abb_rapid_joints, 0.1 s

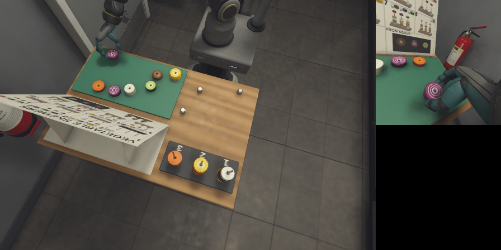R joints 52 20 -16 108 66 38 -59, 354 -373 52, 29 27 -92, 67 -74 0, 39, tips 13 12 104, 18 64 105, 3 64 105. Torso joints 448. Base. Camera 771 81 690, -33 -10 -94, -32 95 1
MoveAbsJ [51.7,20.5,-15.7,108.2,65.7,37.7,-58.8], vmax, fine, tool0;
g_MoveTo 39.5;
Set_thumb [12.8,12.0,104.3];
Set_index [17.6,63.9,105.3];
Set_middle [3.4,64.2,105.0];
Set_torso [448.3];
Set_base [0.0,0.0,0.0];

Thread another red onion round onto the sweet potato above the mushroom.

MoveAbsJ [45.0,11.9,-16.1,111.6,57.1,35.5,-46.5], vmax, fine, tool0;
g_MoveTo 24.3;
Set_thumb [13.7,25.8,102.3];
Set_index [17.7,53.2,103.5];
Set_middle [3.5,59.6,104.2];
Set_base [0.0,0.1,0.0];
